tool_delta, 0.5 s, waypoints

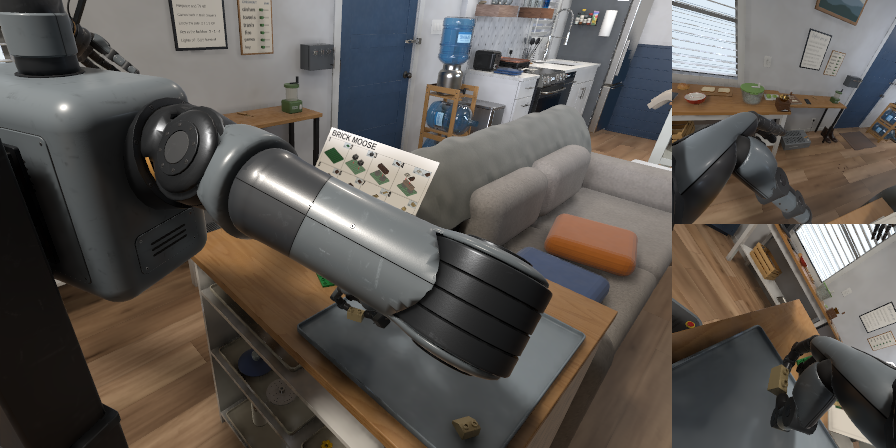R 68 563 641, 12 95 27, -81 -7 59, 14, tips 17 25 108, 26 67 109, 6 44 65, -13 42 57. L -488 149 988, 58 67 47, 66 -5 -75, 96, tips 17 13 122, 29 -106 123, 6 -107 125, -18 -107 121. Base. Camera 617, 2 48 88, 100 -4 0

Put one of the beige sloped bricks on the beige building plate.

R417598478509499550486t502506499i500493497m500501499r500500500 L500499501500500500500 B500500500
